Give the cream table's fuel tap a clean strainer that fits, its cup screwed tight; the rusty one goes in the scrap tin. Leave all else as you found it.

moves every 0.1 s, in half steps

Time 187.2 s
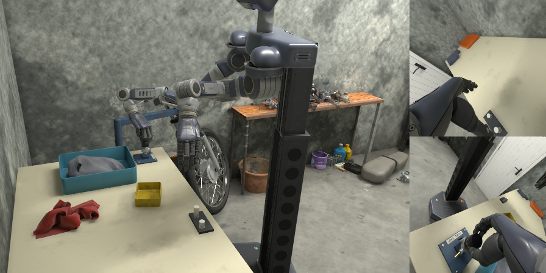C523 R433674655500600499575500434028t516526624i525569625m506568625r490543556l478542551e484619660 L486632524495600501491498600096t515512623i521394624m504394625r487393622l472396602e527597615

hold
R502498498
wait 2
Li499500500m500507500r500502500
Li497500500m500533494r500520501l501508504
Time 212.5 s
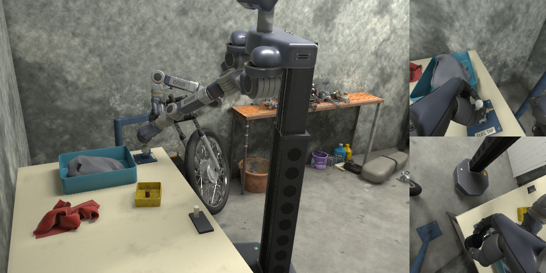C523 R439663686448584516561550439028t516525624i524568625m506568624r490543556l478542551e518629696 L433673654478586547590500543007t515469624i515438625m507455564r490458557l478459552e531589619

L502496496
hold
hold
hold
L502500500
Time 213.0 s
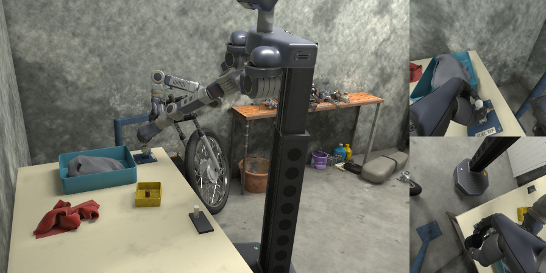C523 R439662686448584516561550439028t516525624i524568625m506568624r490543556l478542551e518629696 L433673654478586547590500543007t515469624i515438625m507455564r490458557l478459552e531589619

L502504500
L502506498
L502506498
L502506498
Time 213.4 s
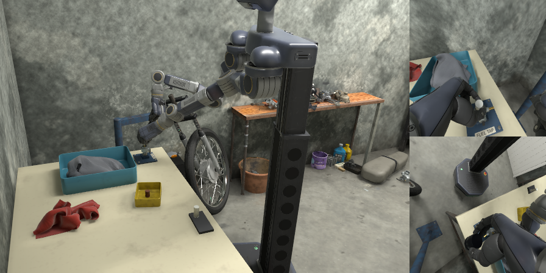C523 R439662686448584516561550439028t516525624i524568625m506568624r490543556l478542551e518629696 L433675654478586547590500543007t515469624i515438625m507455564r490458557l478459552e531591619

L502508498
L502508498
L502508498
L502508498
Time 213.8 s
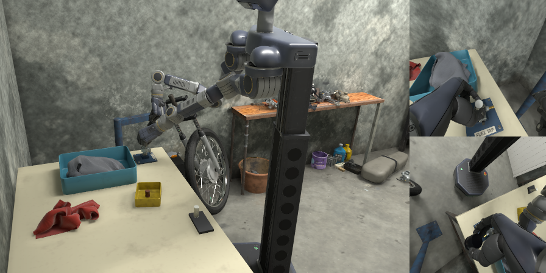C523 R439663686448584516561550439028t516525624i524568625m506568624r490543556l478542551e518629696 L433677654478586547590500543007t515469624i515438625m507455564r490458557l478459552e531593618

L502508498
L502506498
L502506498
L504506498
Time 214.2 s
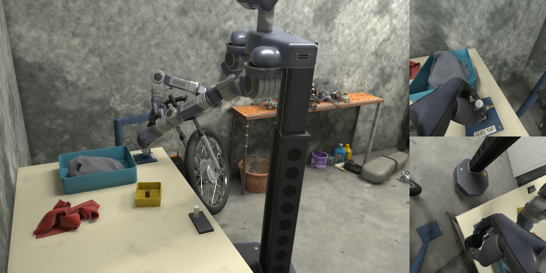C523 R439662686448584516561550439028t516525624i524568625m506568624r490543556l478542551e518629696 L433679654478586547590500543007t515469624i515438625m507455564r490458557l478459552e531595617

hold
Lt499494498i501507498m500500501
Lt499492498i501509498
Lt500491497i502511497m500500499r500499499l501500499
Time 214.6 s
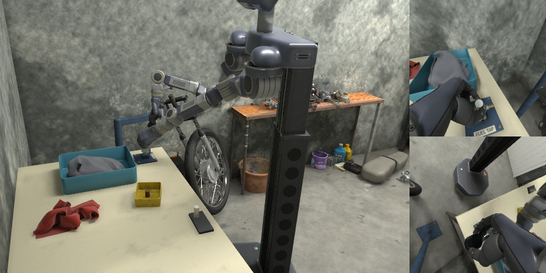C523 R439663686448584516561550439028t516525624i524568625m506568624r490543556l478542551e518629696 L433679654478586547590500543006t515468624i515438625m507455565r490458557l478459552e531595617

Lt500489497i502513496
Lt500488496i502514495l500500499e504518496
L502500498e510528492
Li502513496e510528492
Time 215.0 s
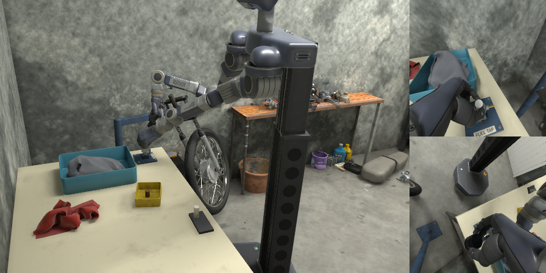C523 R439662686448584516561550439028t516525624i524568625m506568624r490543556l478542551e518629696 L433679654477586547590500543006t515468624i516439625m507455563r490457556l478459551e532598616

Lr499500499e510526492
Le510528490
Le508530488
Le506530486
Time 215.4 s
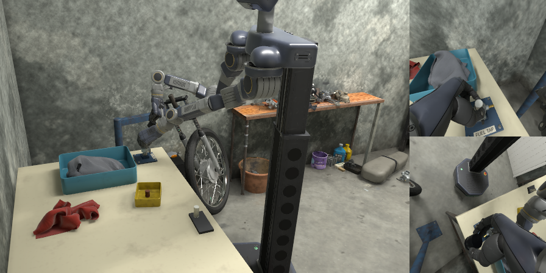C523 R439662686448584516561550439028t516525624i524568625m506568624r490543556l478542551e518629696 L433679654478586547590500543006t515467624i516439625m507455563r490457556l478459551e535604615

Le507532484
Le505532482
Le503532480
Le501532480
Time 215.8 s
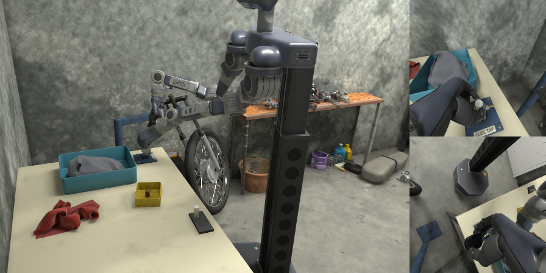C523 R439662686448584516561550439028t516525624i524568625m506568624r490543556l478542551e518628696 L433679654478586547590500543006t515467624i516439625m507455563r489457556l478459551e537611611

Le499532478
Le497532476
Le495530476
Le493528476
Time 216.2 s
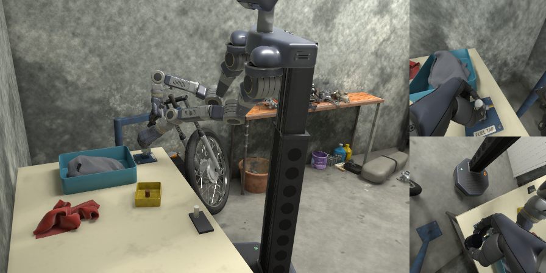C523 R439663686448584516561550439028t516525624i524568625m506568624r490543556l478542551e518629696 L433679655478586547590500543006t515467624i516439625m507455563r489457556l478459551e537618606

Le491526474
Le489526472
Le485524471
Le485520473
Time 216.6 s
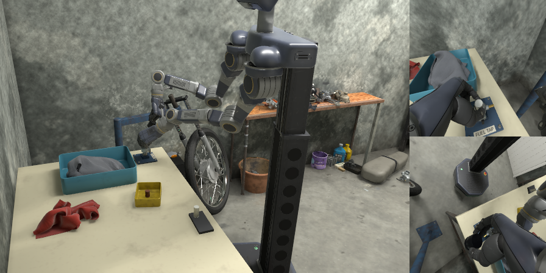C523 R439662686448584516561550439028t516525624i524568625m506568624r490543556l478542551e518629696 L433679655478586547590500543006t515467624i516439625m507455563r489457556l478459551e535623600

Le483518473
Le481518473
Le479516473
Le479512473
